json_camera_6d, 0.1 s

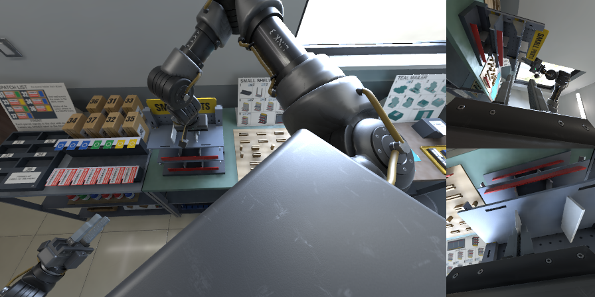R -111 -66 638, -1 23 97, -100 4 -2, 3. L -378 221 477, 54 -70 48, 0 -56 -83, 30. Base. Head -41 56. Camera 795, 0 -56 -83
{"right": {"position": [-0.111, -0.066, 0.638], "rotation": [0.042, 0.972, -0.230, -0.999, 0.039, -0.020], "gripper": 0.003}, "left": {"position": [-0.378, 0.221, 0.477], "rotation": [-0.844, -0.444, 0.301, 0.001, -0.563, -0.826], "gripper": 0.030}, "base": [0.000, 0.000, 0.000], "head": [-0.714, 0.974]}

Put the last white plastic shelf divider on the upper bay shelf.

{"right": {"position": [-0.111, -0.062, 0.644], "rotation": [0.042, 0.972, -0.230, -0.999, 0.038, -0.021], "gripper": 0.000}, "left": {"position": [-0.378, 0.221, 0.477], "rotation": [-0.844, -0.444, 0.301, 0.002, -0.563, -0.826], "gripper": 0.030}, "base": [0.000, 0.000, 0.000], "head": [-0.714, 0.974]}
